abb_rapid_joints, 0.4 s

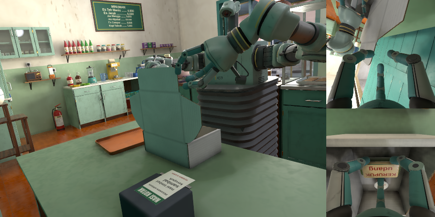R joints 93 2 -99 65 -115 100 64, 568 30 46, 0 0 -100, -84 54 0, 59, tips 0 -37 146, 30 15 146, -37 21 146. L joints 97 45 -79 62 -68 80 59, 662 215 289, 31 -81 -50, 50 58 -64, 35, tips 0 26 147, 22 -13 146, -22 -13 146. Torso joints 275. Base. Camera 1125 630 350, -65 -73 -22, -73 68 -11
T_ROB_R: MoveAbsJ [92.9,2.4,-98.6,65.1,-115.1,100.3,63.8], vmax, fine, tool0;
T_ROB_R: g_MoveTo 59.5;
T_ROB_R: Set_thumb [0.0,-36.8,146.1];
T_ROB_R: Set_index [30.3,15.4,146.1];
T_ROB_R: Set_middle [-36.7,21.3,146.5];
T_ROB_L: MoveAbsJ [96.5,44.8,-79.4,61.5,-68.1,80.2,59.0], vmax, fine, tool0;
T_ROB_L: g_MoveTo 35.3;
T_ROB_L: Set_thumb [0.0,26.1,146.5];
T_ROB_L: Set_index [22.0,-12.8,146.2];
T_ROB_L: Set_middle [-22.0,-12.8,146.2];
Set_torso [274.9];
Set_base [0.0,0.0,0.0];

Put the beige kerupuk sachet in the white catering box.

T_ROB_R: g_MoveTo 73.2;
T_ROB_R: Set_thumb [0.0,-44.9,146.3];
T_ROB_R: Set_index [39.4,20.8,146.2];
T_ROB_R: Set_middle [-43.6,25.5,146.6];
T_ROB_L: g_MoveTo 35.8;
T_ROB_L: Set_index [22.0,-12.8,146.1];
T_ROB_L: Set_middle [-22.0,-12.8,146.1];
